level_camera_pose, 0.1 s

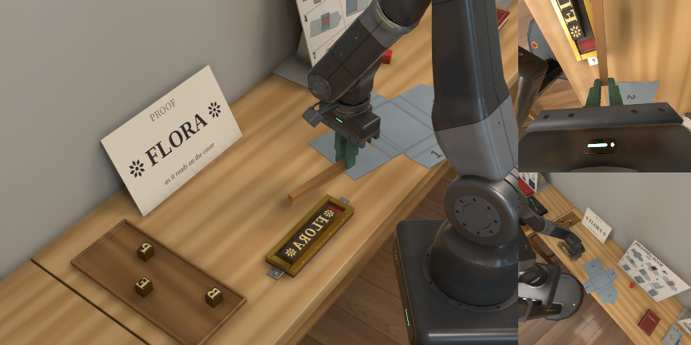R 152 924 1026, 1 100 1, -66 0 75, 13. Camera 1830, -1 68 73, 100 1 0
R538731506501600501434500575013

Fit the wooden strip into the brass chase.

R532733496500600500424500565006
